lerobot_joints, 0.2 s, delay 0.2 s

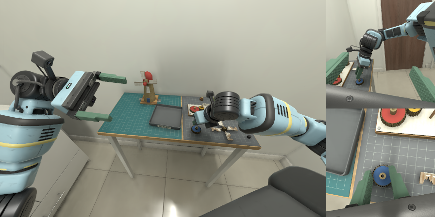R joints 85 62 -56 129 53 -88 -118, 501 -293 62, 48 -3 -88, -6 -100 0, 30. L joints 84 16 -23 93 -59 86 -63, 473 27 297, -40 -91 -7, -86 40 -31, 110. Torso joints 353. Head -17 41. Camera 213 -25 461, 72 -22 -66, -29 -96 0
{"right_j1.pos": 84.6, "right_j2.pos": 62.3, "right_j3.pos": -55.8, "right_j4.pos": 128.7, "right_j5.pos": 52.5, "right_j6.pos": -87.7, "right_j7.pos": -118.2, "right_grip.pos": 27, "left_j1.pos": 84.0, "left_j2.pos": 15.5, "left_j3.pos": -23.0, "left_j4.pos": 93.0, "left_j5.pos": -59.3, "left_j6.pos": 86.0, "left_j7.pos": -63.0, "left_grip.pos": 100, "t1.pos": 352.6, "pan.pos": -17.1, "tilt.pos": 41.3}

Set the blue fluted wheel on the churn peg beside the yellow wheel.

{"right_j1.pos": 84.5, "right_j2.pos": 62.4, "right_j3.pos": -55.7, "right_j4.pos": 128.6, "right_j5.pos": 53.1, "right_j6.pos": -87.6, "right_j7.pos": -118.4, "right_grip.pos": 27, "left_j1.pos": 84.0, "left_j2.pos": 15.5, "left_j3.pos": -23.0, "left_j4.pos": 93.0, "left_j5.pos": -59.3, "left_j6.pos": 86.0, "left_j7.pos": -63.0, "left_grip.pos": 100, "t1.pos": 352.7, "pan.pos": -17.3, "tilt.pos": 41.3}
